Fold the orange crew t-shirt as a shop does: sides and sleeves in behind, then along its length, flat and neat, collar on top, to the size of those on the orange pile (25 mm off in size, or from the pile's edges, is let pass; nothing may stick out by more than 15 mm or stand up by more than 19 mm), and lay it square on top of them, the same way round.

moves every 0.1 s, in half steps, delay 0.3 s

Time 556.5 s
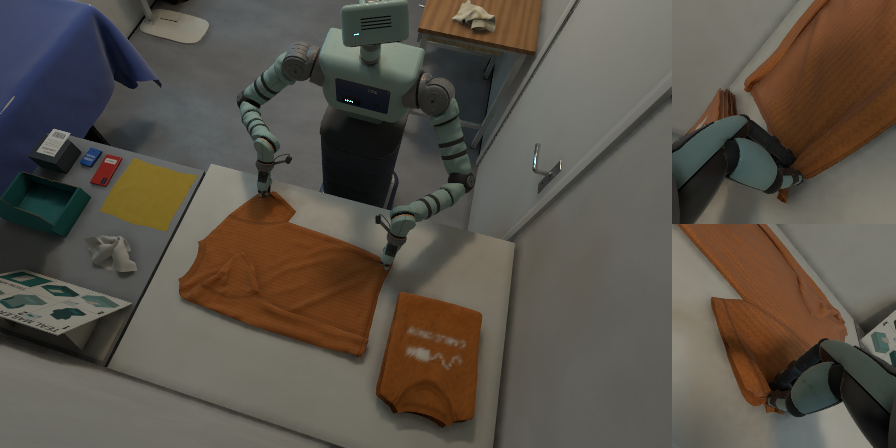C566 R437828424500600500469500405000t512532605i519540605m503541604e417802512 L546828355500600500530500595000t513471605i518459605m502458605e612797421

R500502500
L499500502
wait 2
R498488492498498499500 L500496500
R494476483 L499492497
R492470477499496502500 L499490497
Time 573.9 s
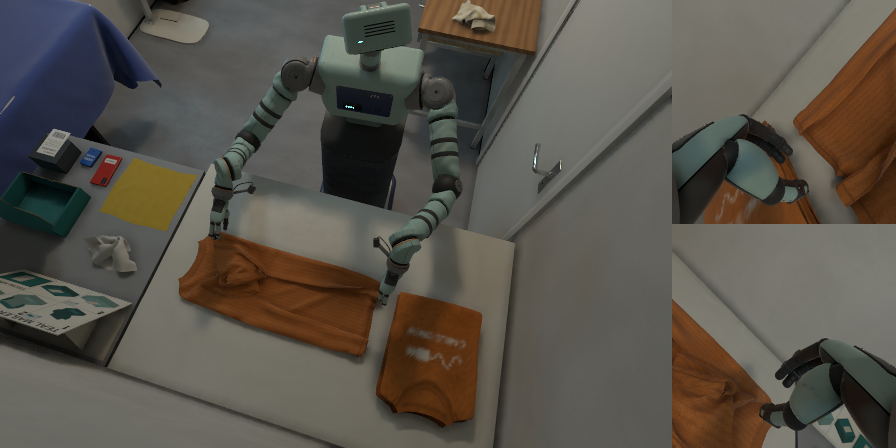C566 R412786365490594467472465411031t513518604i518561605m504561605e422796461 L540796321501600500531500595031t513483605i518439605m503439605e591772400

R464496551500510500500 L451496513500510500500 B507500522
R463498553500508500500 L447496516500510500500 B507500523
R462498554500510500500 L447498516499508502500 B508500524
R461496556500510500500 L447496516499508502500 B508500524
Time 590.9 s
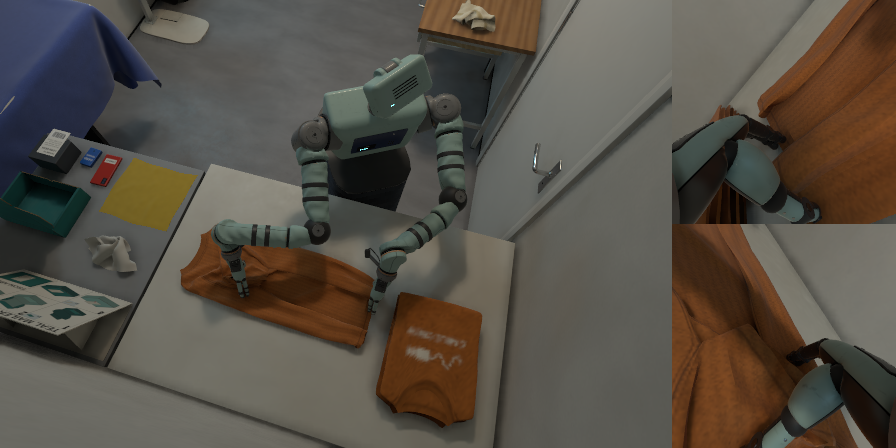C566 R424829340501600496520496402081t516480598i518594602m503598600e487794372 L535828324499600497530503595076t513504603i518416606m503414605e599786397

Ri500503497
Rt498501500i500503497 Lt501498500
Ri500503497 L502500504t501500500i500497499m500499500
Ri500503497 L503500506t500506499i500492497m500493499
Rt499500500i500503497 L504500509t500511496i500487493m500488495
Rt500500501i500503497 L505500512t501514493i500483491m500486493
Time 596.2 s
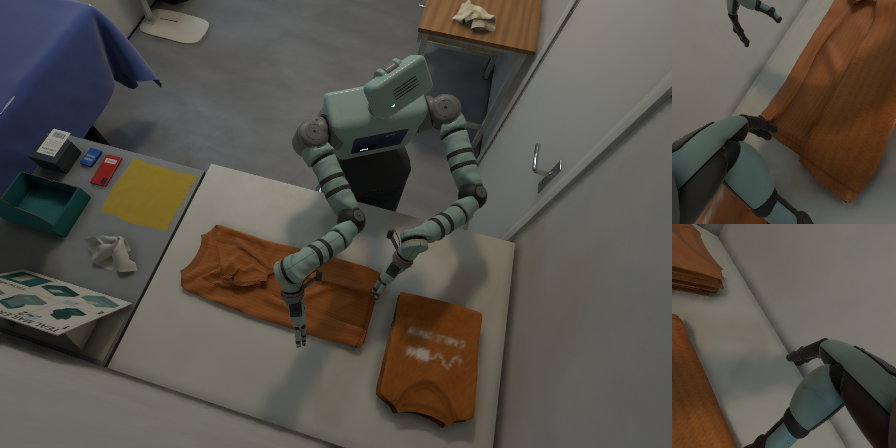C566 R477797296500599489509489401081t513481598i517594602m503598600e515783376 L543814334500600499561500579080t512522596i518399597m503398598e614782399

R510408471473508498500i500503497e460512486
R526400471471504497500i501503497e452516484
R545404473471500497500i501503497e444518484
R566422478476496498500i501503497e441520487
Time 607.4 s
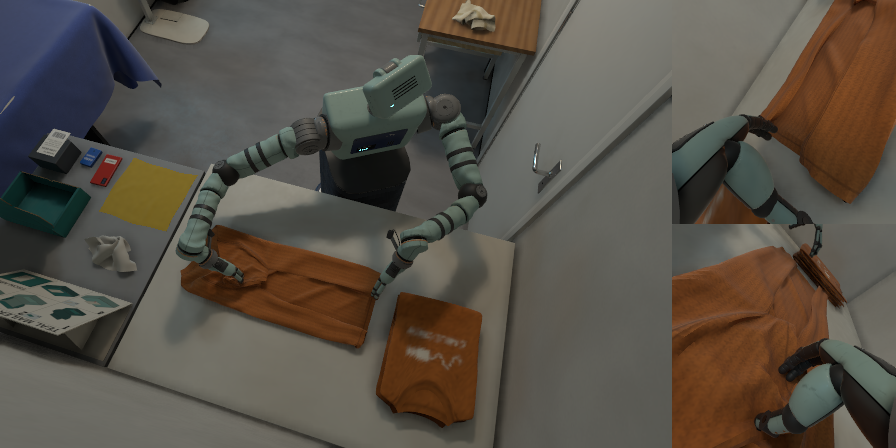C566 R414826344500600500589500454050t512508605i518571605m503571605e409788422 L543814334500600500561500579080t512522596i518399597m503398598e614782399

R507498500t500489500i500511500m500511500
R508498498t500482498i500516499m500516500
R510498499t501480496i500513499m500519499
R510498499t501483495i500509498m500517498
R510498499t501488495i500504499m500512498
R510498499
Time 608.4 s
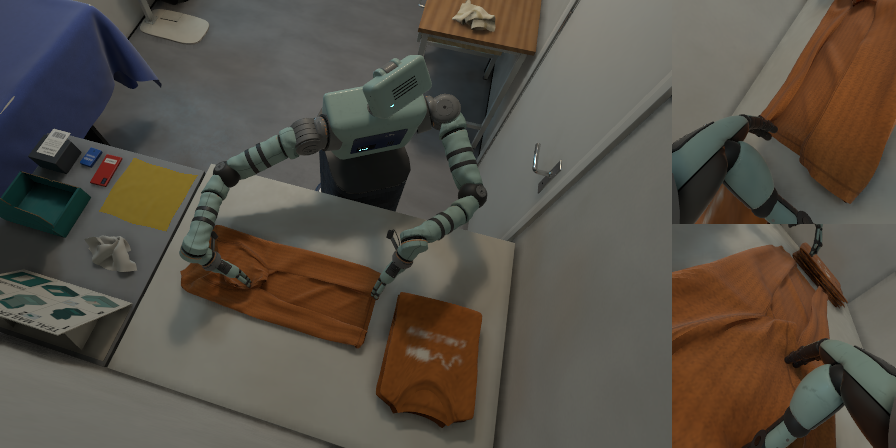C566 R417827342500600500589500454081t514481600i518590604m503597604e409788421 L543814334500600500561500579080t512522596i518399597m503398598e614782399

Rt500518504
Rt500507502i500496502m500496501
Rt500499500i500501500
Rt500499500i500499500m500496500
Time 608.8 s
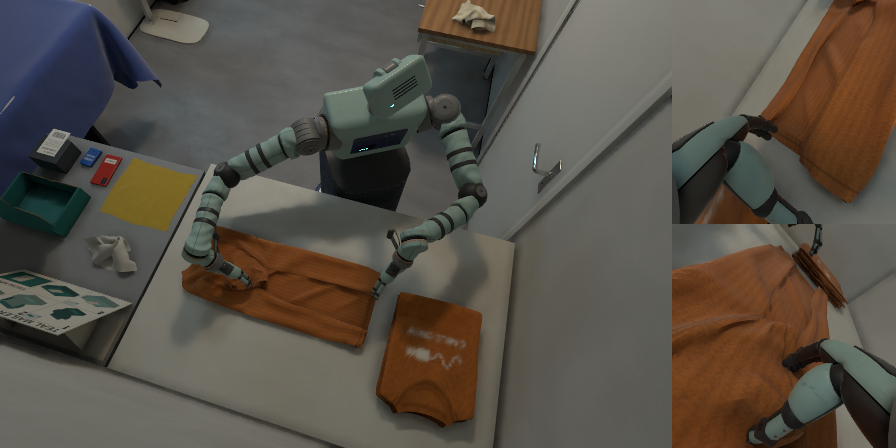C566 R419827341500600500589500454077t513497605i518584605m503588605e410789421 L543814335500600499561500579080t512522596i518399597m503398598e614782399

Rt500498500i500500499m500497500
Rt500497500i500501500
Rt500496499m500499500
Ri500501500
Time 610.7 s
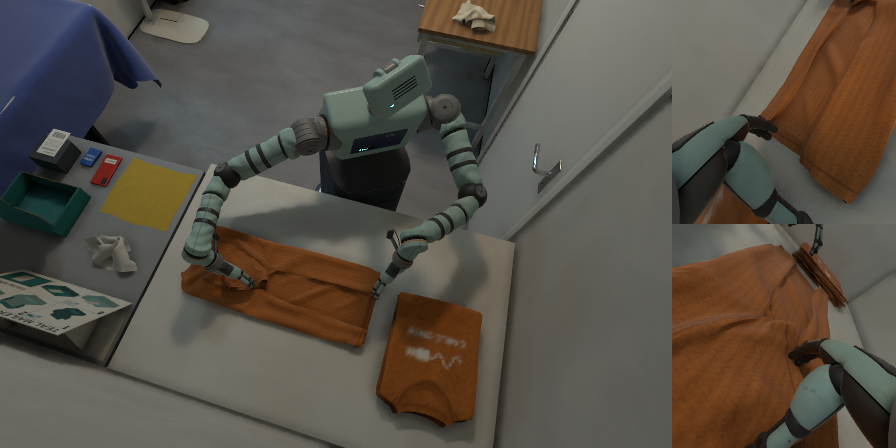C566 R419828341500600500589500454081t512480598i518599598m503599599e410789421 L543814334500600500561500579080t512522596i518399597m503398598e614782399

Rt501509505i500493503m500496501
Rt501515507i500490505m500494502
Rt501517507i500489505m500493502
hold
hold
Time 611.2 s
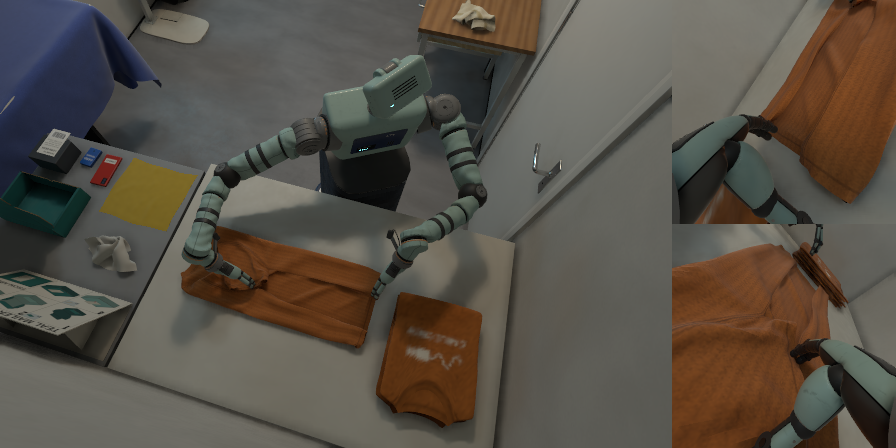C566 R419828341500600500589500454081t512479597i518599597m503600598e410789421 L543814334500600499561500579080t512522596i518399597m503398598e614782399

Rt500499500i500500501m500500501
Rt500495498i500502499
Ri500502500m500500502
Rt500496499m500499502
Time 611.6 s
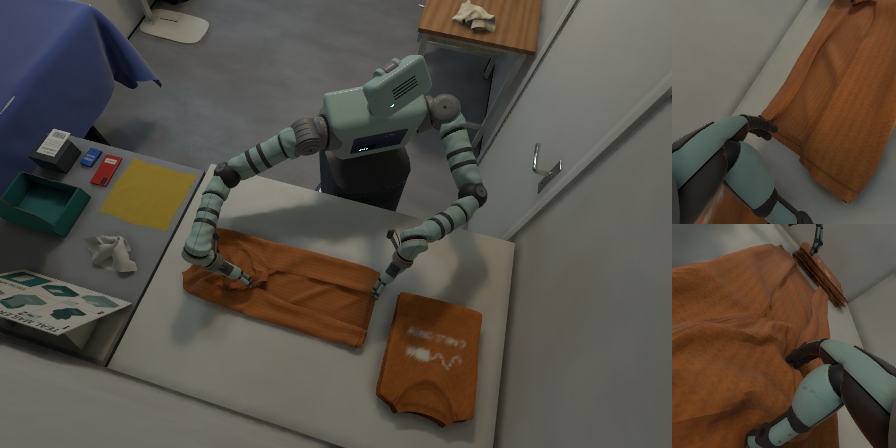C566 R419828341500600500589500454081t513493603i518590601m503595600e410789421 L543814335500600499561500579080t512522596i518399597m503398598e614782399

Rt500496499i500501500
hold
Ri500501500
Rt500498499
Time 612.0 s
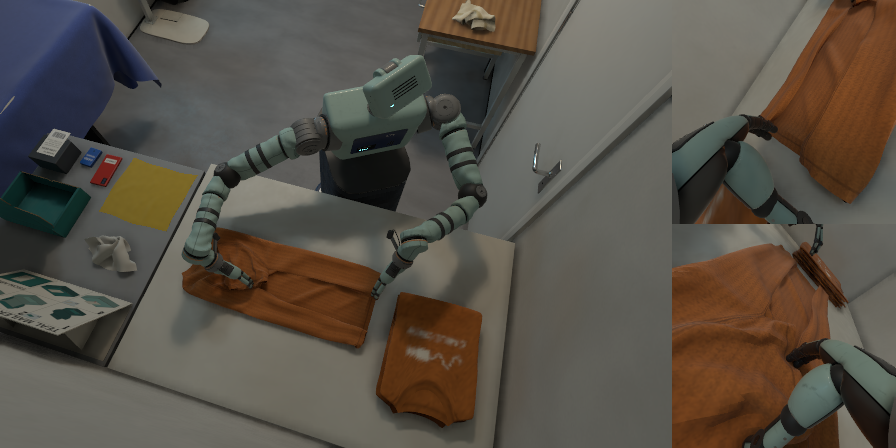C566 R419828341500600500589500454081t513488601i518592601m503595601e410789421 L543814334500600500561500579080t512522596i518399597m503398598e614782399

hold
hold
hold
hold
hold
hold
Ri500501500
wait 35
R501478503
R501460503
R502454504
R505456503500502500500t499495498i500506496m500506497
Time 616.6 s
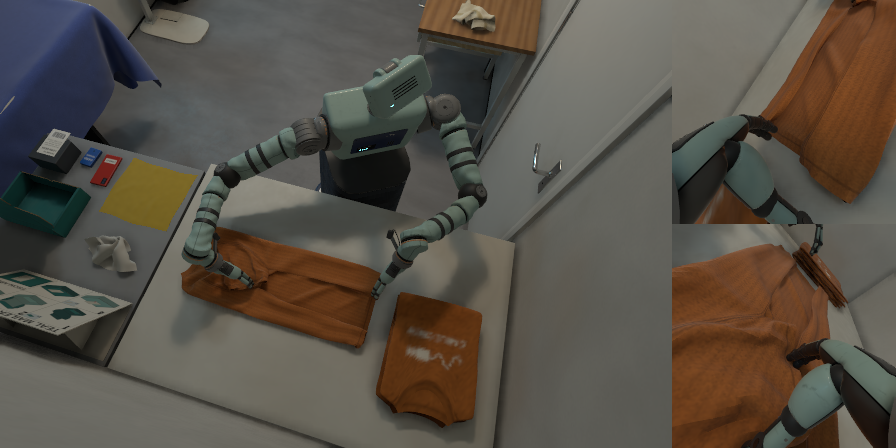C566 R419828341500600500589500454081t513485600i518594602m503595602e410789421 L543814334500600499561500579080t512522596i518399597m503398598e614782399

R516462496499512497500t499493497i500507495m500507496
R528466488498522496500
R533468487496524495500t498497498
R535468488496526495500t500499498
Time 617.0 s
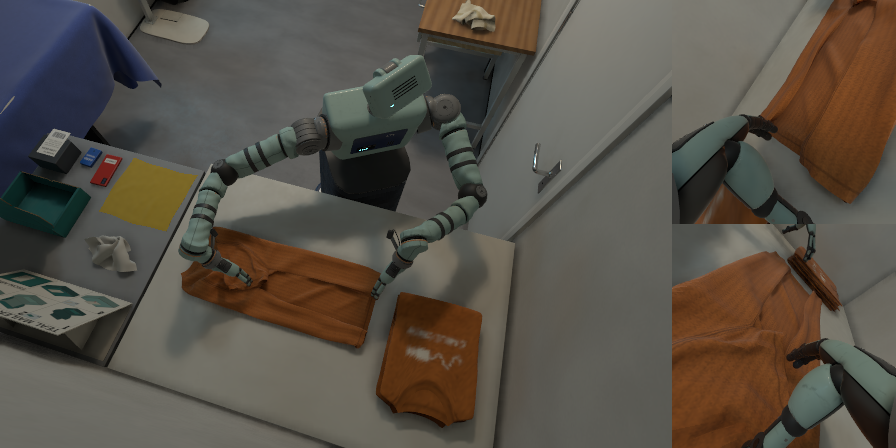C566 R419819341500600500589500454081t513484600i518595601m503596602e408784421 L543814335500600499561500579080t512522596i518399597m503398598e614782399

R536468486496526495500t501499499
R536468486496526495500
R536468486496526495500
R532470488496524495500
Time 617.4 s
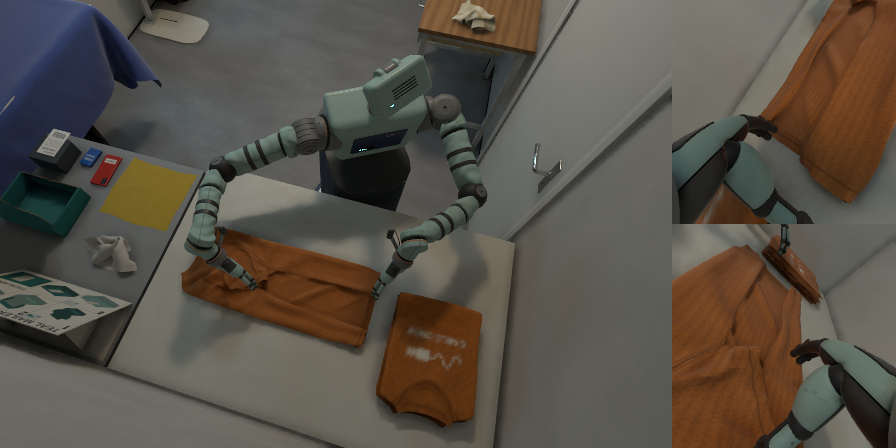C566 R426813338502600498579497438081t512478597i518601597m503601598e407782423 L543814334500600500561500579080t512522596i518399597m503398598e614782399

R519480495498514496500
hold
hold
hold
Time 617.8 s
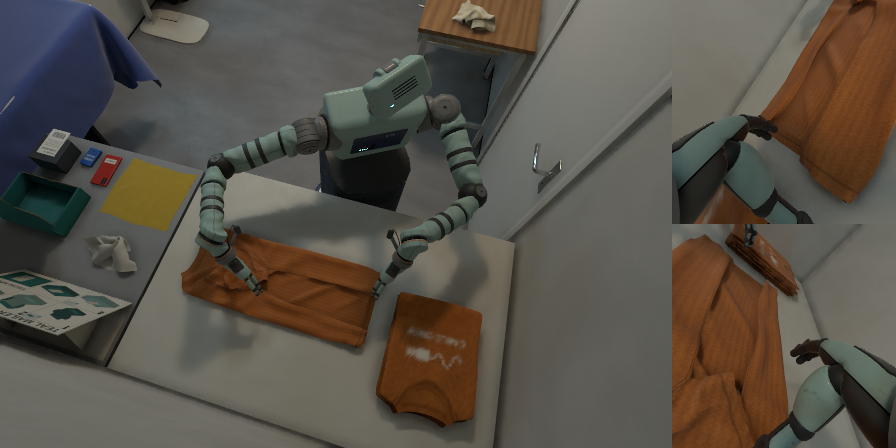C566 R433807334505600494565493424081t513477596i518601597m503602598e407779424 L543814334500600500561500579080t512522596i518399597m503398598e614782399

R499502509504498505500t500505503i500495504m500494504
R496508516509496508500t500511507i500490507m500489507
R495510518508496509500t500512506i500488507m500488506
R494510519508496509500t500509505i500486506m500487504
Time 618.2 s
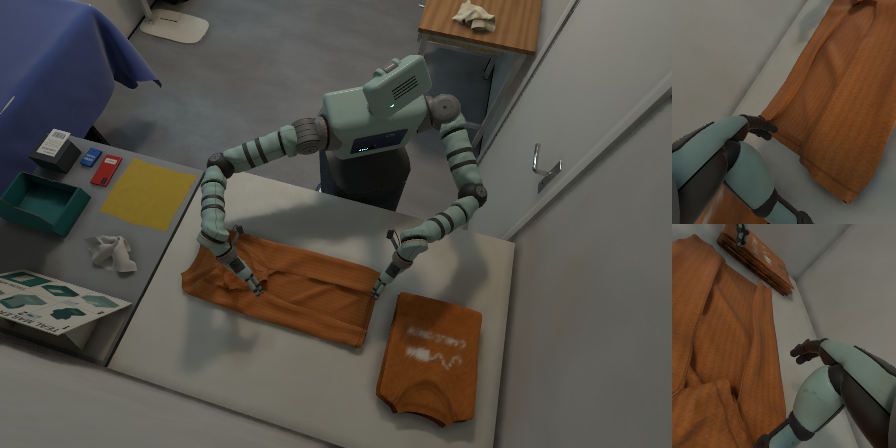C566 R434806334505600494564492423081t513477596i518601597m503602598e406779424 L543814334500600500561500579080t512522596i518399597m503398598e614782399

R494510519509494508500t500508503i500486503m500487501
R495508518508494509500t500511502i500490501m500489500
R495510518510496510500t500512501i500490500m500488500
R495510518511496509500t500512500i500489500m500488500
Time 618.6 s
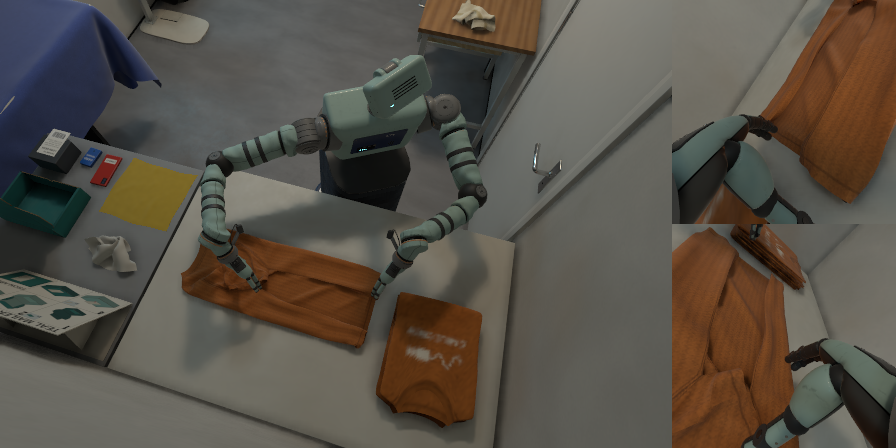C566 R432809337499600501566501425081t513488603i518589604m503589605e406777424 L543814334500600500561500579080t512522596i518399597m503398598e614782399

R494510519509496508500t500510500i500488500m500488500
R494510519508496509500t500511500i500489500m500488500
R495510518510496510500t500511500i500494500m500495500
R496508516508496509500t500510500i500495500m500495500
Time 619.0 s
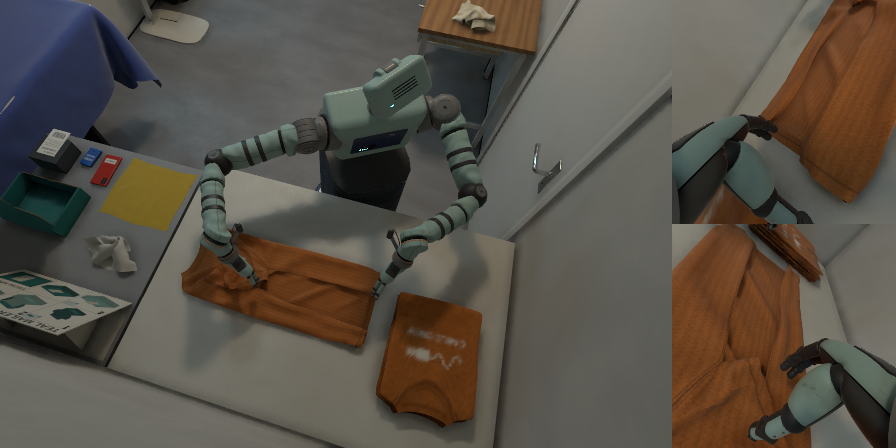C566 R430812340493599507568510428064t513500605i518577605m503576605e406774424 L543814334500600499561500579080t512522596i518399597m503398598e614782399

R496502511504496505500t500501500m500498500
R499498506t500507499i500492499m500494499
Rt500502500i500498500m500499500
Rt500507499i500496499m500498500
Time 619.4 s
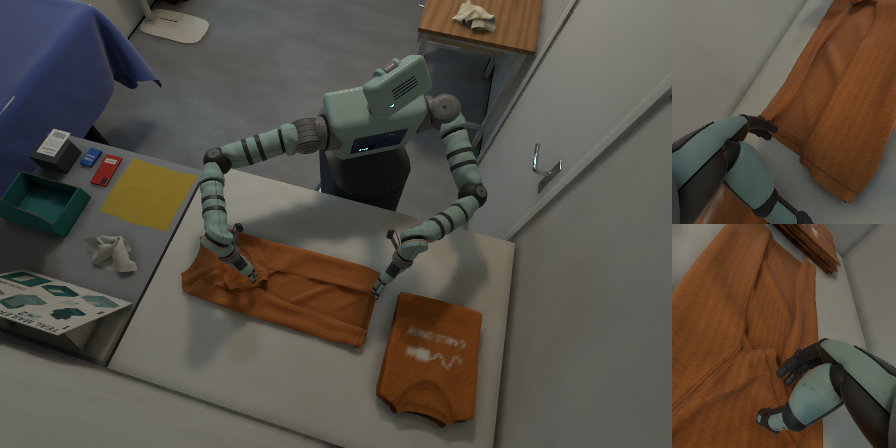C566 R428815344485598515569521431038t513513605i518564605m503564605e406772424 L543814334500600499561500579080t512522596i518399597m503398598e614782399

R502498504t499500500i500502500m500502500
R502506504t500499500m500501500
R502514504
R503516502500502500500
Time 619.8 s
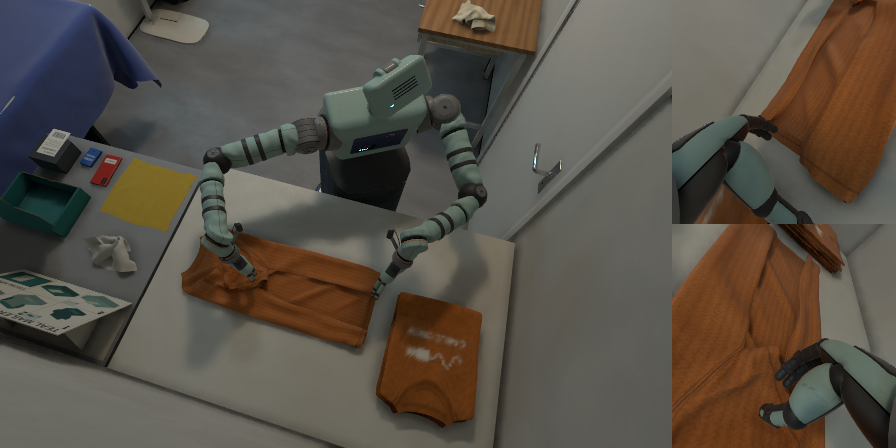C566 R428815344484598515570522432030t513518604i518560605m503561605e406772424 L543814334500600500561500579080t512522596i518399597m503398598e614782399

R505516503
R504518505
R502518504
R502516504
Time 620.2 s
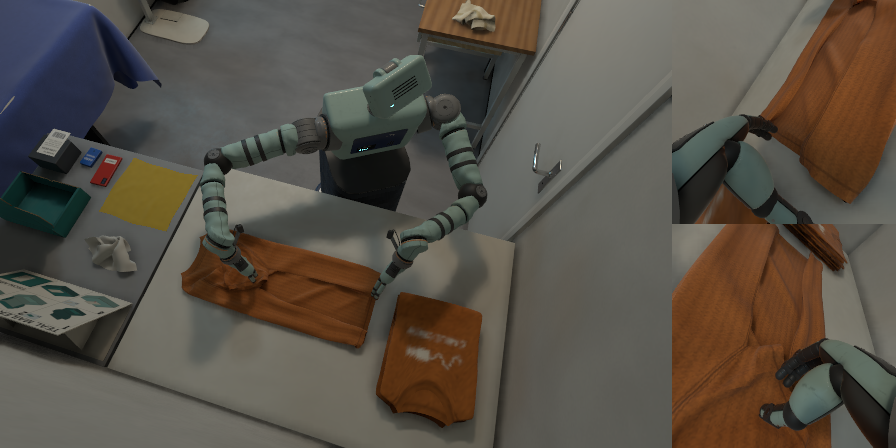C566 R428819344485598515570522432031t513517604i518561605m503561605e406773424 L543814334500600500561500579080t512522596i518399597m503398598e614782399

R505516503
R510508499
R515500497
R518498497
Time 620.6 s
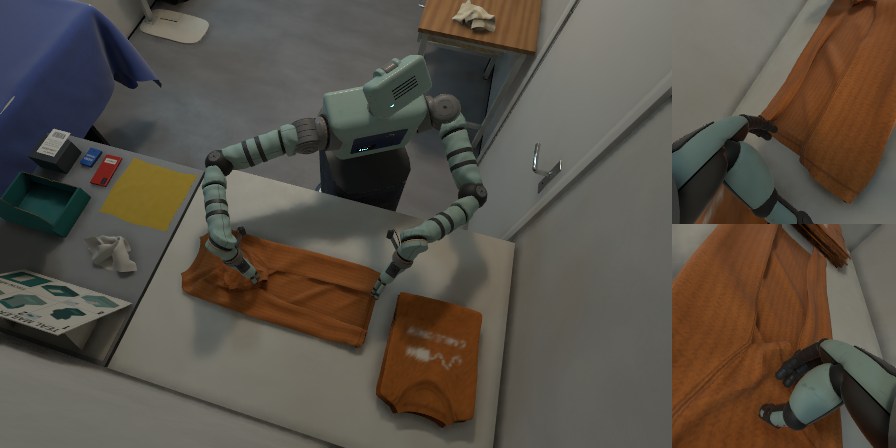C566 R429823344485598515569522431032t513517604i518561605m503561605e406776424 L543814334500600499561500579080t512522596i518399597m503398598e614782399

R519496495
R519496495
R518498497i500501500
R517498494i500502501
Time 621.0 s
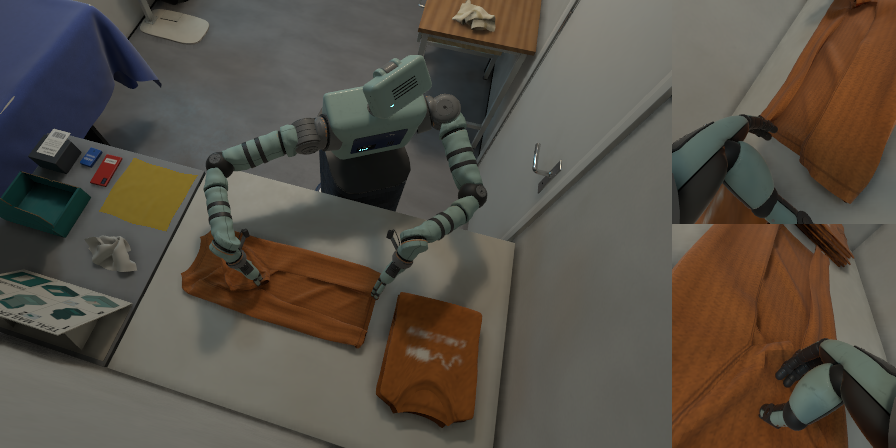C566 R431825344484598516570522432031t513517604i518561605m503561605e407777423 L543814334500600499561500579080t512522596i518399597m503398598e614782399

R517496494
R519496495
R519496495i501502500
R516496496
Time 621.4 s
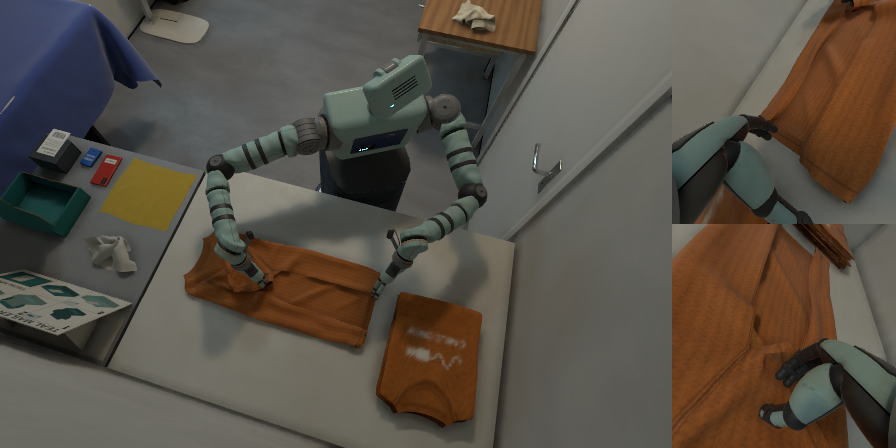C566 R436825341485598516569522431031t513517604i517561605m503561605e407777420 L543814335500600499561500579080t512522596i518399597m503398598e614782399

R516498496
R519498495
R519496495
R514488496500504500500
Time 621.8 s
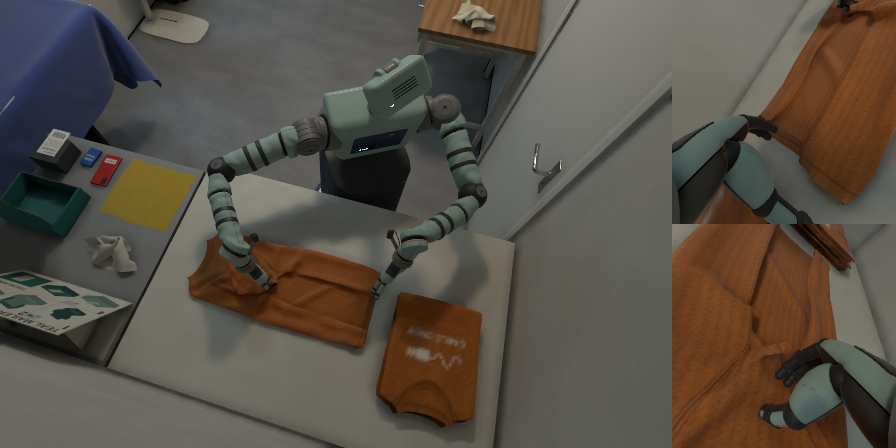C566 R439825340484598516569522432032t513517604i518561605m503561605e408777418 L543814335500600499561500579080t512522596i518399597m503398598e614782399

R508480498500506500500i500502500
R506476497498506499500
R506476497498506499500i499500500
R505476499498506499500i499499500
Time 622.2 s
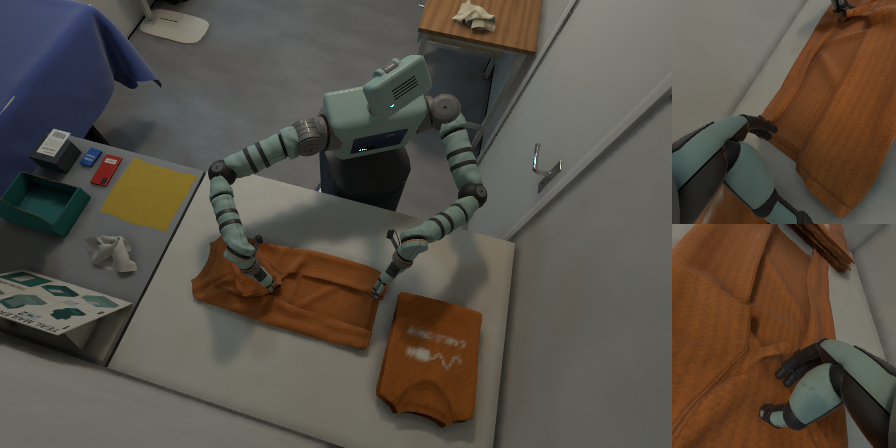C566 R442825338485598516569522431032t513517604i518561605m503561605e409777415 L543814334500600499561500579080t512522596i518399597m503398598e614782399

R507476500498506499500
R507476500498506499500i500499500
R505478499498506499500
R504486500
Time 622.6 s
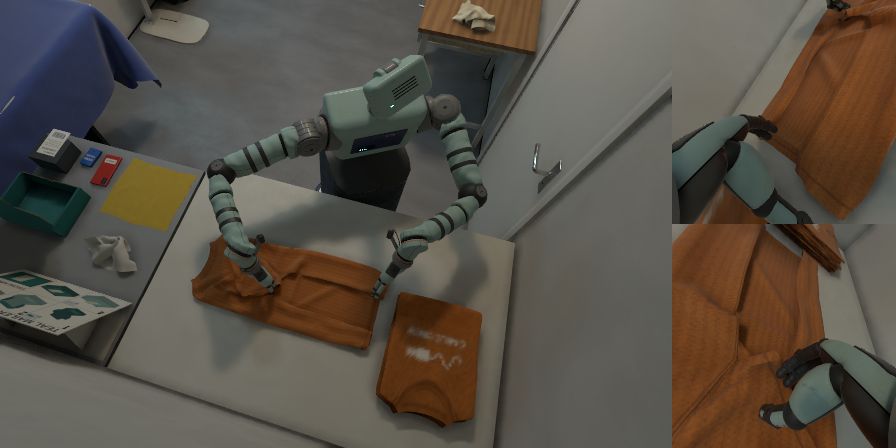C566 R444820337486598516565521427033t513517604i518563605m503561605e409774414 L543814334500600499561500579080t512522596i518399597m503398598e614782399

R502492501500502500500
hold
hold
R525490489497508498500
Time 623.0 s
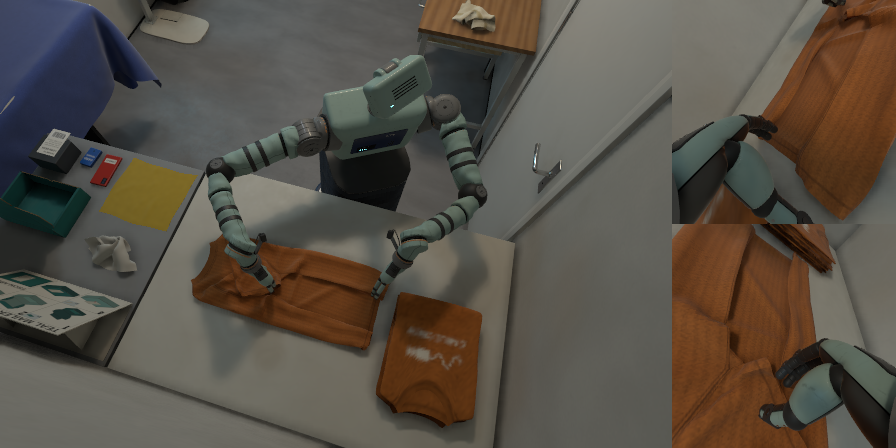C566 R445817336487598515563520425032t513517604i518562605m503561605e409772414 L543814334500600499561500579080t512522596i518399597m503398598e614782399

R548482472491514495500
R557480466489516496500
R557480466489516496500e521522464
R556480467490518494500e524526463
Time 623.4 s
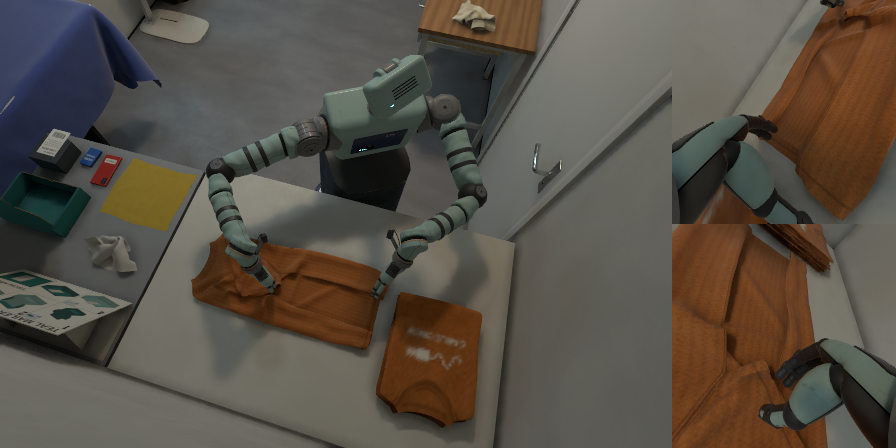C566 R447816335488598515561519423032t513517604i518562605m503561605e410772413 L543814335500600499561500579080t512522596i518399597m503398598e614782399

R556480467490518494500
R556480467487516495500
R556480467487516495500
R556480467490516494500
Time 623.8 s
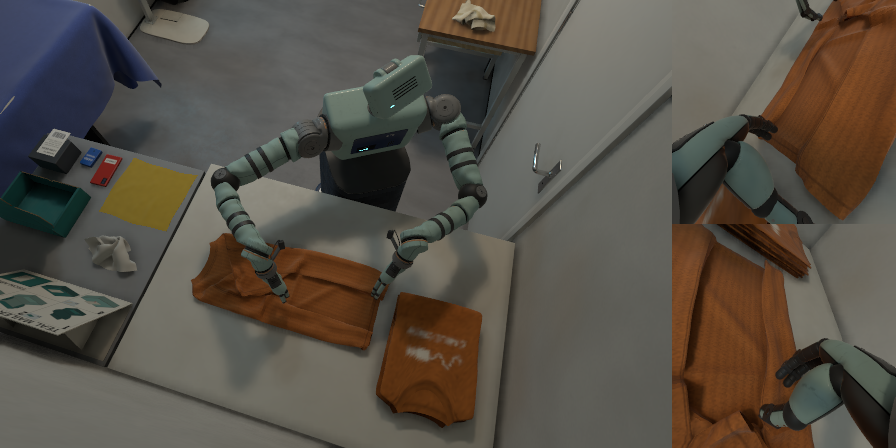C566 R459813326493599509550511414032t513517604i518562605m503561605e414775405 L543814334500600500561500579080t512522596i518399597m503398598e614782399

R556480467490516494500
R555480465490518494500
R552482470490516494500
R532486484492510498500
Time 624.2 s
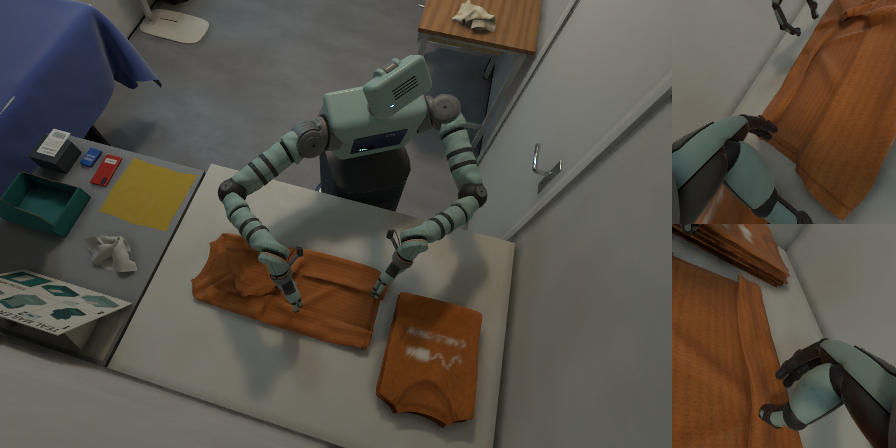C566 R472809318498600502539503408032t513517604i518562605m503561605e420778397 L543814334500600499561500579080t512522596i518399597m503398598e614782399

R511492497
R501496503498500499500
hold
hold
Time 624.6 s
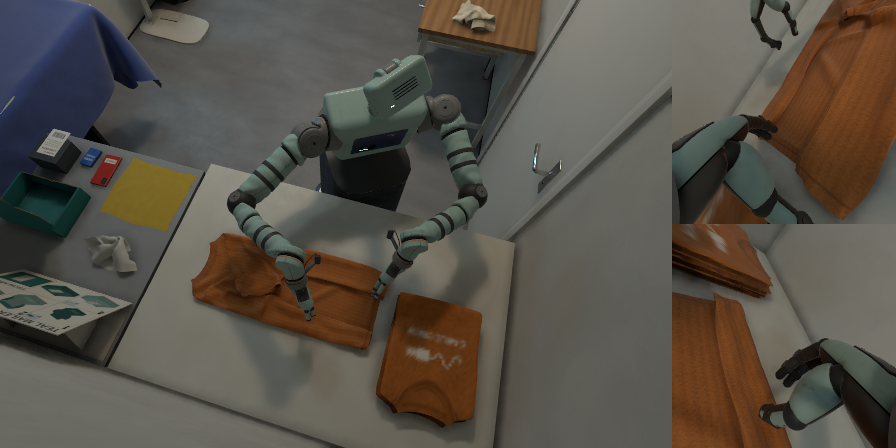C566 R482806311501600496529496404032t513517604i518562605m503561605e427781390 L543814334500600500561500579080t512522596i518399597m503398598e614782399

R515500495500502500500t500497500i500503500m500503500 L501498503t500498502i500503502m500502502
R529504486500504500500t500496500i500504500m500504500 L500500504t500492505i500509505m500508505
R532504484500504500500 L500502504t500488507i500512507m500512507
R532504484500504500500 Li500511506m500512505
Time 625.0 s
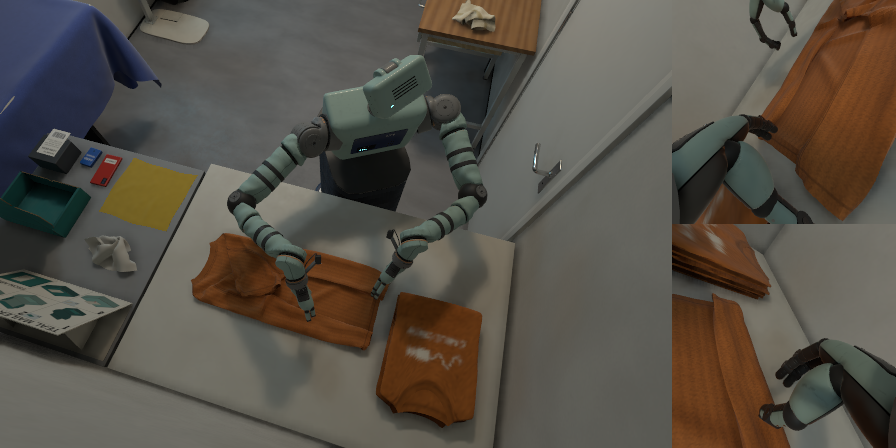C566 R481806311501600495529495404032t513517604i518562605m503561605e427781390 L543814335500600499561500579080t512522596i518399597m503398598e614782399

R532504484500504500500 L500500504i500511504m500512503
R532504484500504500500 L500500504t500494502i500511502m500511501
R531504486499506502500 L500500504t500490502i500509501m500512501
R531504486499506502500 L500500504t500491501i500510500m500512500
